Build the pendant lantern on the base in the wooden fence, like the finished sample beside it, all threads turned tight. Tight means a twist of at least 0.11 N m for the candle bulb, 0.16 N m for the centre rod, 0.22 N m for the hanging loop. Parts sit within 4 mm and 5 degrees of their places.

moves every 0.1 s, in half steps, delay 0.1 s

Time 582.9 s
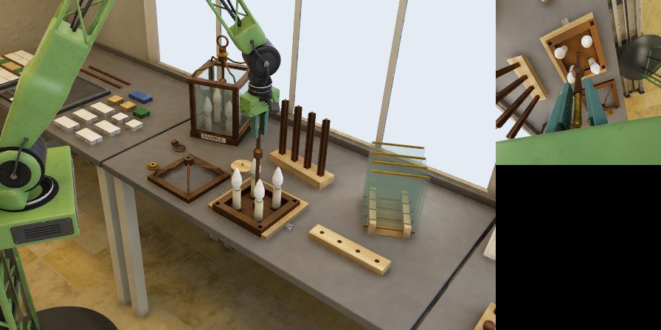C533 R515694585500600500430500428021e445540568

R500500500500418500500
R500500500499418499500
R500500500499418499500
R500500500500418500500
R500500500500418500500
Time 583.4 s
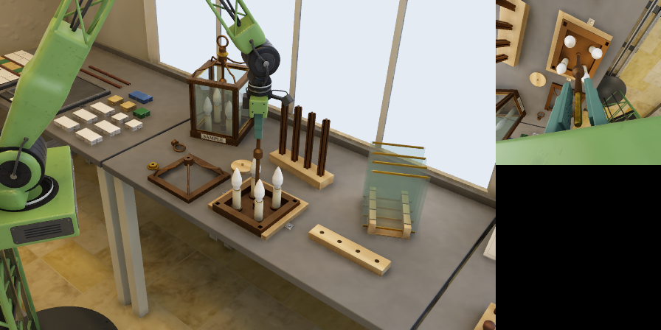C533 R515694585501600500499500400021e445540568

R500500500500418500500
R500500500500418500500
R500502500500418500500
R500500500500418500500
R500500500499418499500
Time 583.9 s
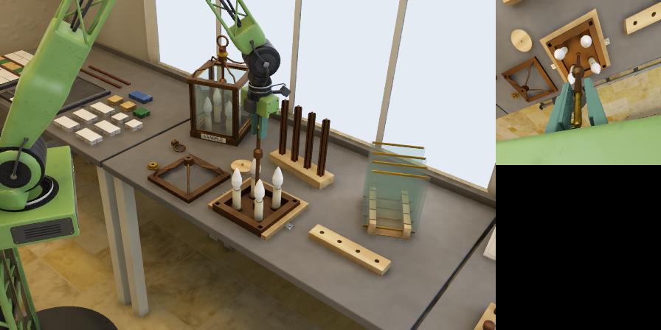C533 R515694585500600501569500427021e445540568

R500500500499418499500
R500500500499418501500
R500500500499418501500
R500500500500418500500
R500500500500418500500
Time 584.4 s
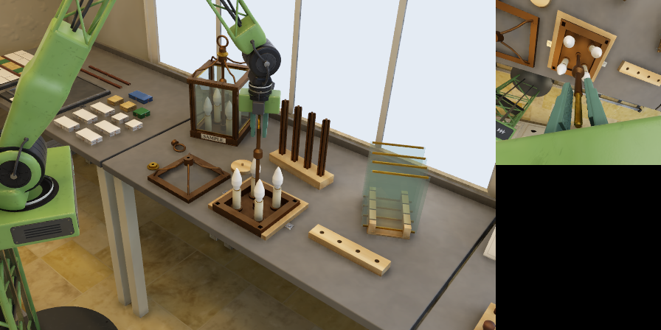C533 R515694585500600500600500495021e445540568

R500500500500418500500
R500500500500418500500
R500500500500418500500
R500500500500418500500
R500500500500418500500
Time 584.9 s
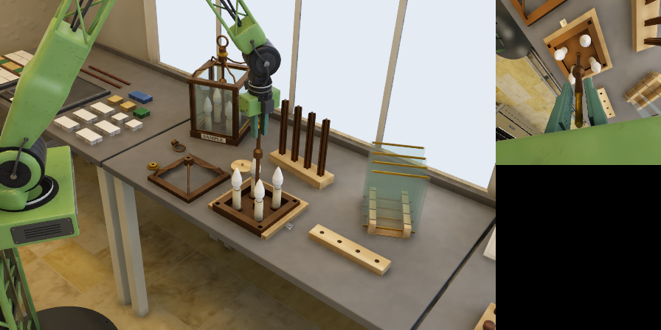C533 R515694585500600500575500566021e445540568

R500500500499420499500
R500500500499420499500
R500500500500418500479
R500500500500438500500
R500500500500472500500
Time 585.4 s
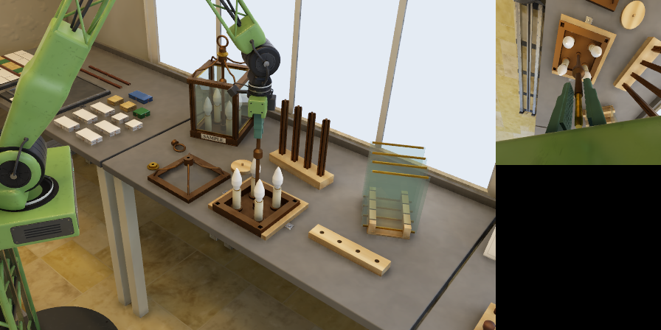C533 R515694585500600500511500599014e445540568

hold
hold
hold
hold
R500500500500522500500
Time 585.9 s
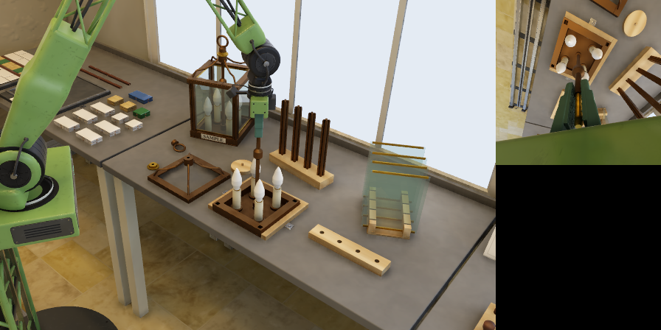C533 R515694585500600500504500600011e445540568

R500500500500554500500
R500500500500576500500
R500500500500582500500
R500500500501582501500
R500500500501582499500
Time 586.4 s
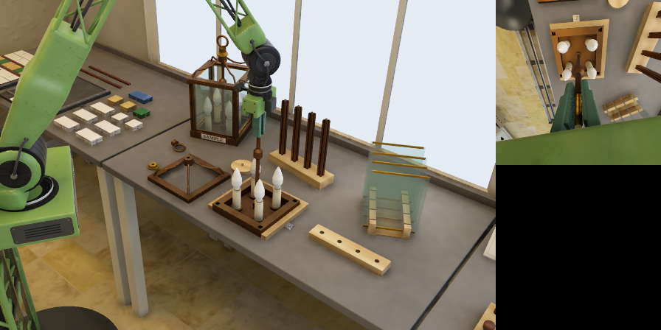C533 R515694585500600500557500582011e445540568

R500500500501582499500
R500500500503582500500
R500500500501582499500
R500500500501582499500
R500500500501582499500
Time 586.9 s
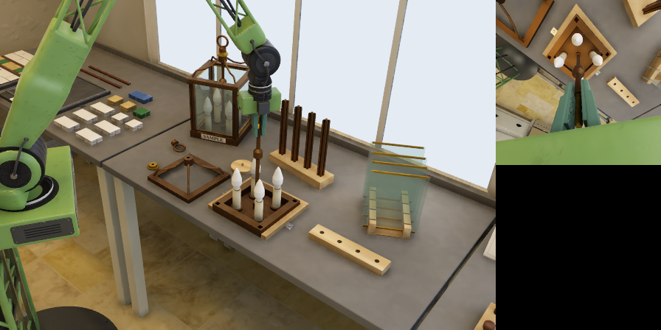C533 R515694585500600500598500519011e445540568

R500500500501582499500
R500500500501582499500
R500500500501582499500
R500500500501582499500
R500500500501582499500
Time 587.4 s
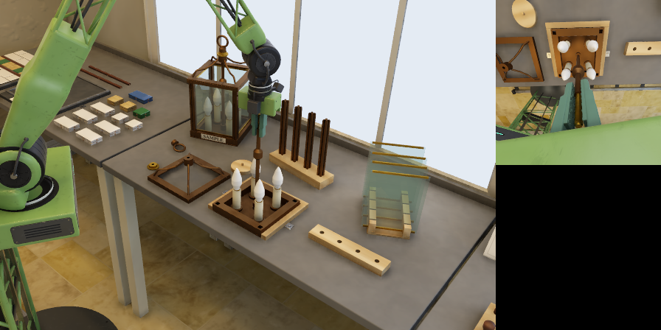C533 R515694585500600500584500446011e445540568

R500500500501582499500
R500500500501582499500
R500500500501582499500
R500500500501582499500
R500500500501582499500
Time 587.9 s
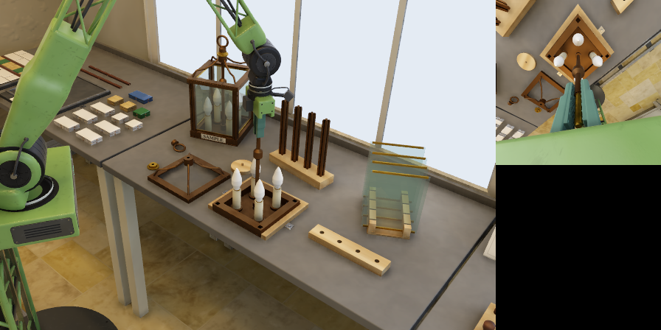C533 R515695585500600500524500403011e445540568

R500500500501582499500
R500500500501582499500
R500500500501582499500
R500500500500582500500
R500502500500582500500
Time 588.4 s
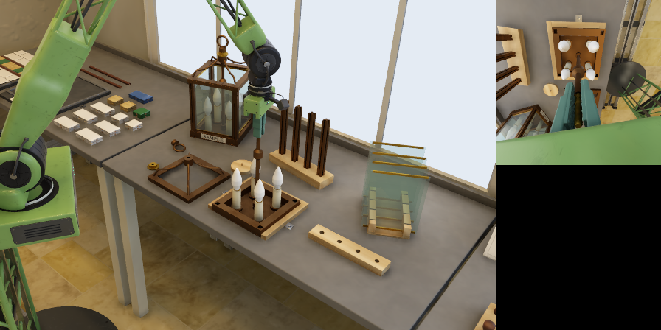C533 R515695585500600500450500413011e445540568

R500502500501582499500
R500502500501582499500
R500502500500582500500
R500502500500582500500
R500502500501582499500
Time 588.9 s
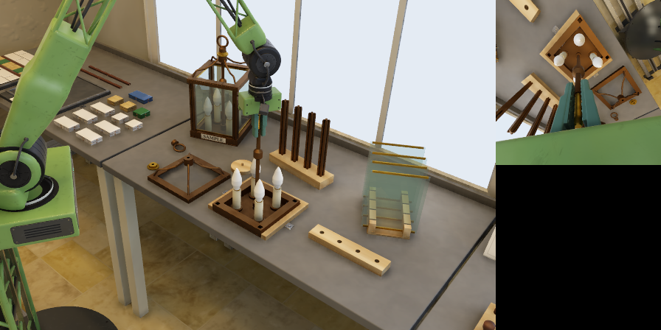C533 R515695585500600500404500472011e445541568

R500502500501582499500
R500502500500582500500
R500502500500582500500
R500502500501582499500
R500502500501582499500
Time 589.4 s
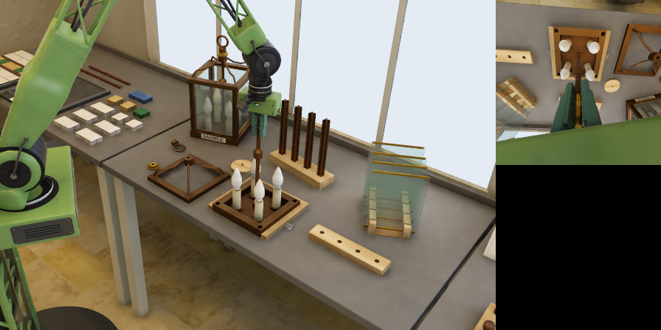C533 R515695585500600500411500546011e445541568

R500502500501582499500
R500502500501572499510
R500502500500542500500
R500502500500514500500
hold
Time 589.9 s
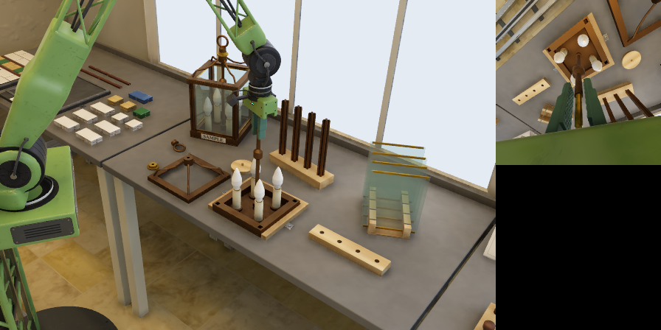C533 R515695585500600500450500587021e445541568

R500498500501500499500
hold
hold
hold
R500500500500466500500
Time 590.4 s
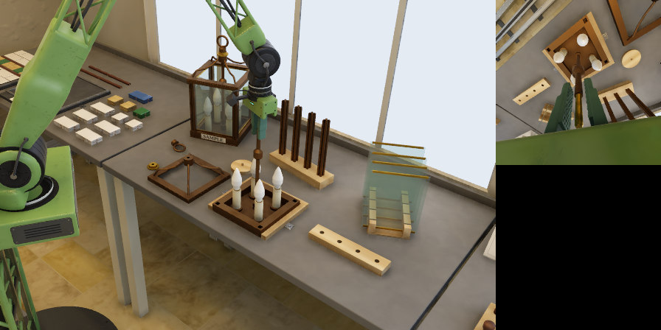C533 R515695585500600500451500587021e445540568

R500500500500432500500
R500500500500418500500
R500500500499418499500
R500500500499418499500
R500500500500418500500
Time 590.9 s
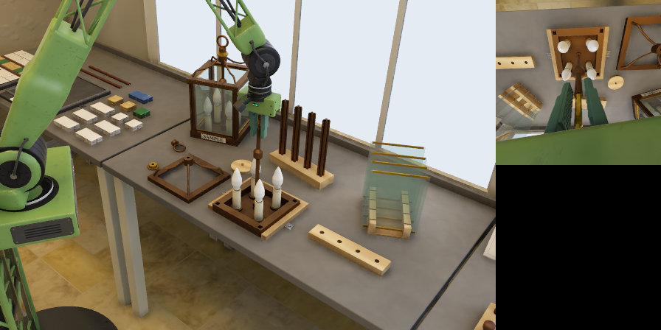C533 R515695585501600500409501541021e445540568

R500500500500418500500
R500500500500418500500
R500500500500418500500
R500500500500418500500
R500500500500418500500
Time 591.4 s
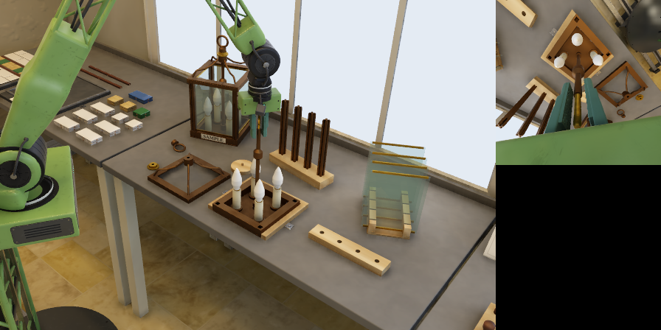C533 R515695585500600501406501467021e445540568

R500500500499418499500
R500502500499418499500
R500500500499418501500
R500500500499418501500
R500500500500418500500
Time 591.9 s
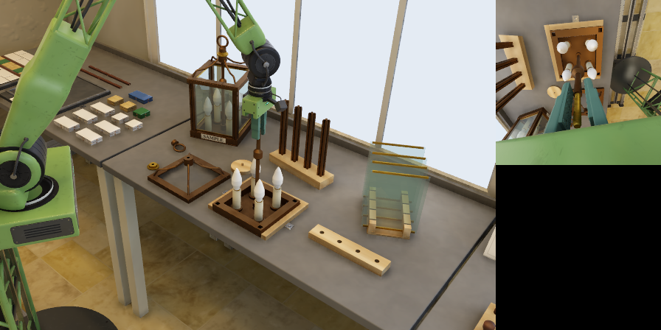C533 R515695585500600500455500411021e445540568

R500500500500418500500
R500500500500418500500
R500500500500418500500
R500500500500418500500
R500500500500418500500
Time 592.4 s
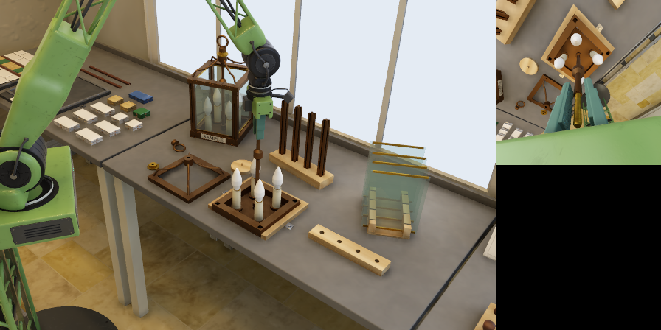C533 R515695585500600500529500404021e445540568

R500500500499418499500
R500500500499418499500
R500500500500418500500
R500500500500418500500
R500500500500418500500
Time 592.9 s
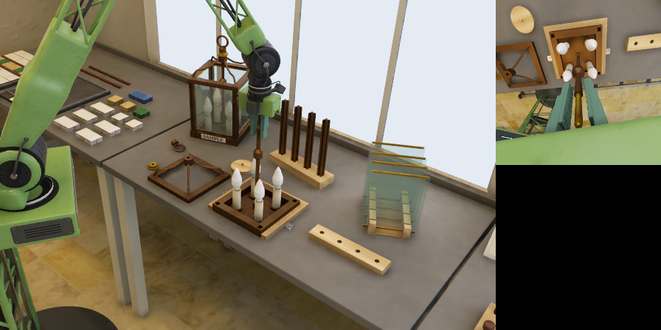C533 R515695585500600500587500451021e445540568

R501500501500418500500
R500500500500418500500
R499500499499418499500
R500500500499418499500
R501500501500418500500
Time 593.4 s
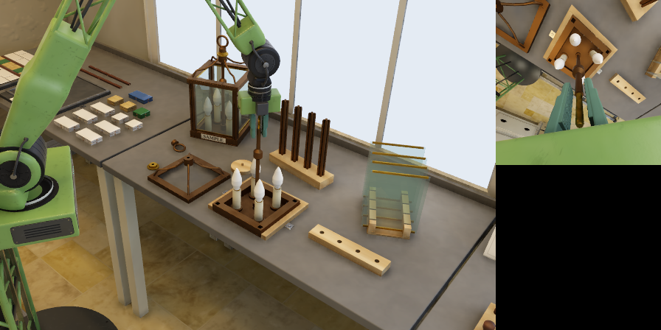C533 R515695585501600500597499526021e445540568

R500500500500418500500
R500500500500418500500
R500500500500418500500
R500500500499418499500
R500500500499418499500
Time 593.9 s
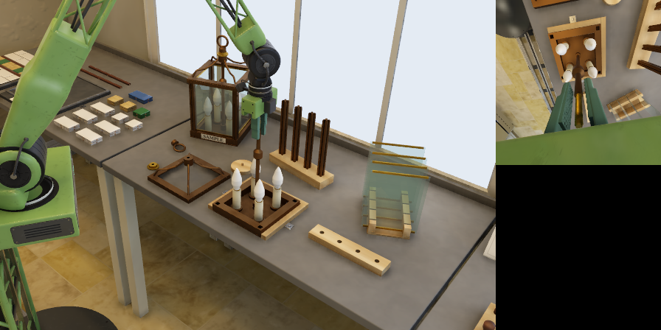C533 R515695585500600501552499585021e445540568

R500500500500420500479
R500500500500440500500
R500500500500472500500
hold
hold
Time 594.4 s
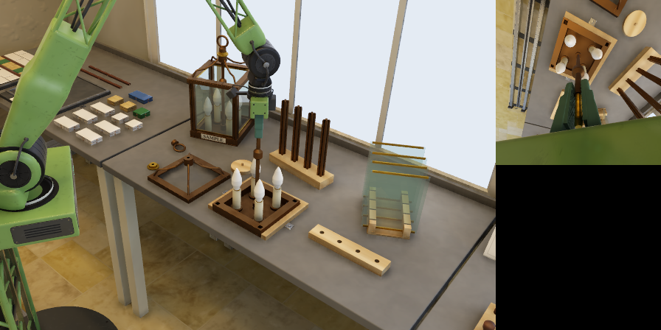C533 R515695585500600500504500600012e445540568

hold
hold
R500500500500522500500
R500500500500554500500
R500500500500576500500
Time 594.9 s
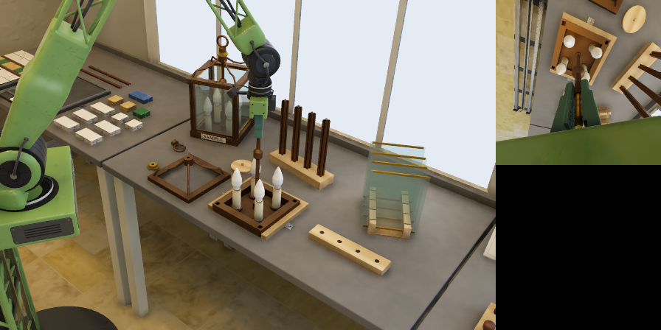C533 R515695585500600500516500599011e445541568

R500500500500582500500
R500500500500582500500
R500500500500582500500
R500500500500582500500
R500500500501582501500
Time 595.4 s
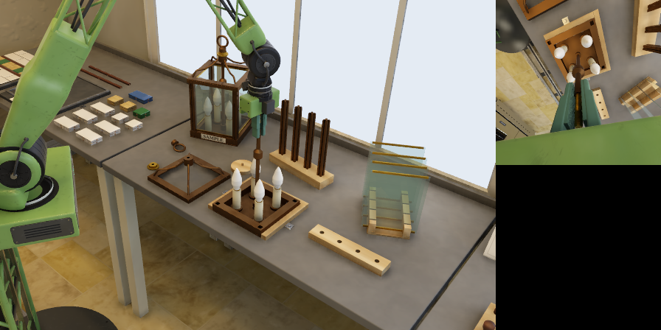C533 R515695585500600500579500561011e445541568

R500500500503582500500
R500500500501582499500
R500500500501582499500
R500500500501582499500
R500500500501582499500
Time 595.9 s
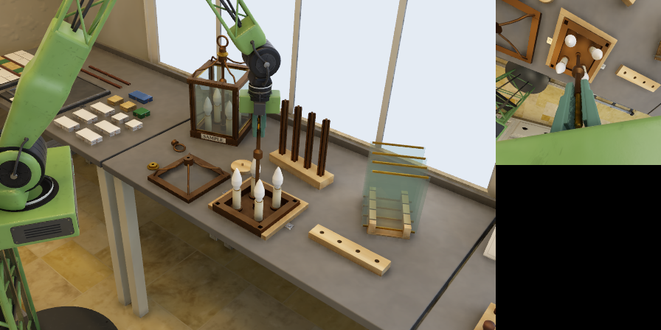C533 R515695585500600500599500489011e445541568

R500500500501582499500
R500500500501582499500
R500500500501582499500
R500500500501582499500
R500500500501582499500
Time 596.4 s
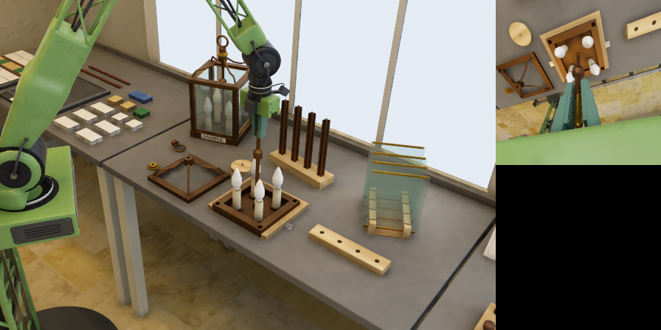C533 R515695585500600500564500423011e445541568

R500500500501582499500
R500500500501582499500
R500500500501582499500
R500500500501582499500
R500500500501582499500
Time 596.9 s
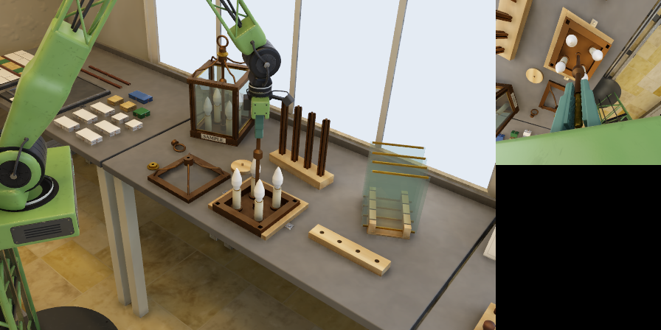C533 R515695585500600500493500400011e446541568

R500500500501582499500
R500500500500582500500
R500500500500582500500
R500500500501582499500
R500500500501582499500
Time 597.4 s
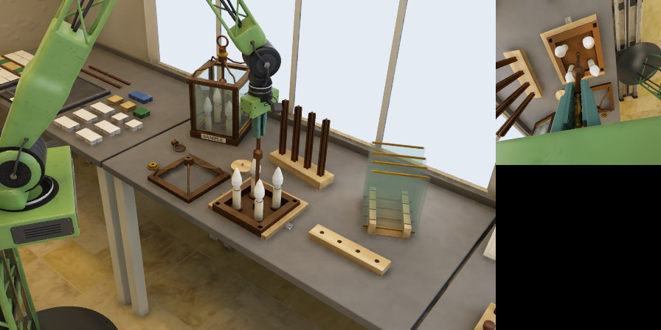C533 R515695585500600500426500433011e446541568

R500500500500582500500
R500500500500582500500
R500500500501582499500
R500500500501582499500
R500500500500582500500
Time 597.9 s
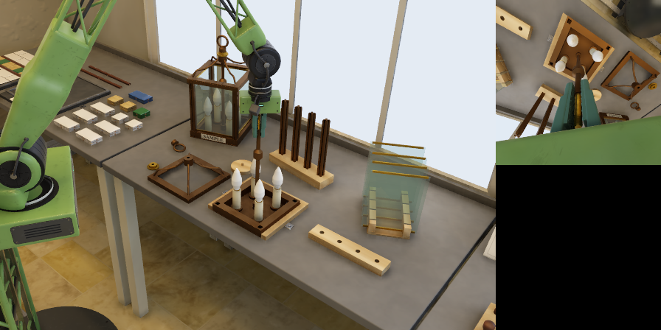C533 R515695585500600500400500502011e446541568

R500500500500582500500
R500500500500582500500
R500500500500582500500
R500500500501584499500
R500500500501572499510
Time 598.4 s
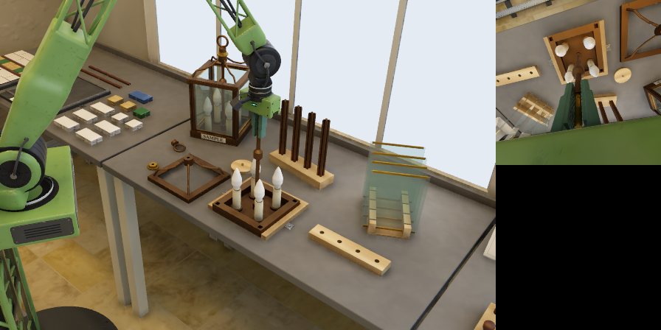C533 R515695585500600500430500571011e446541568

R500500500500542500500
hold
hold
hold
hold
R500500500500466500500
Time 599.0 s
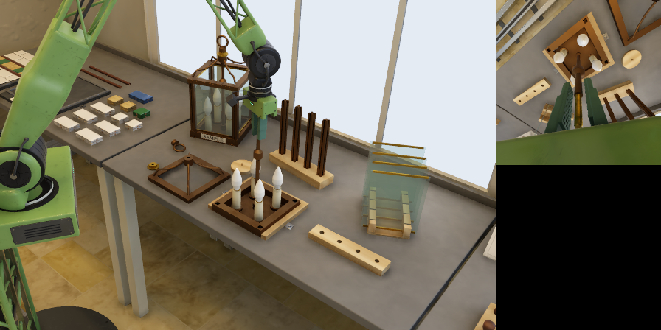C533 R515695585500600500451500587021e446541568

R500500500500432500500
R500500500500418500500
R500500500500418500500
R500500500500418500500
R500500500500418500500
